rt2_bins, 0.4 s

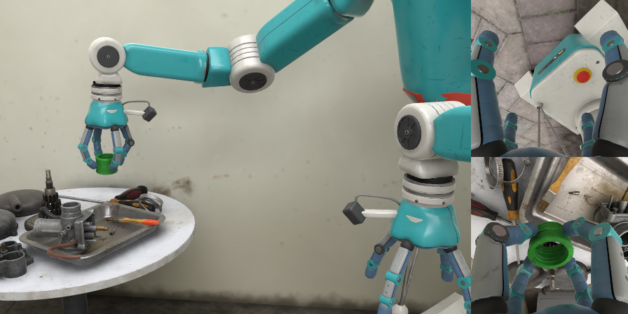R 430 -661 138, 5 -5 -100, 100 1 5, 41, tips 0 -27 123, 28 0 122, 0 28 123, -27 0 122. L 287 -40 67, -1 0 -100, 0 -100 0, 126, tips 0 73 123, 73 0 123, 0 -73 123, -73 0 123. Camera 831 261 396, -60 -76 -25, -78 62 0

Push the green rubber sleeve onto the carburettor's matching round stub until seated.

0 184 168 134 111 108 128 203 128 128 128 128 128 128 128 128 128 128 128 128 128 128 128 128 128 128 0 128 128 128 128 128 128 128 128 128 128 128 128
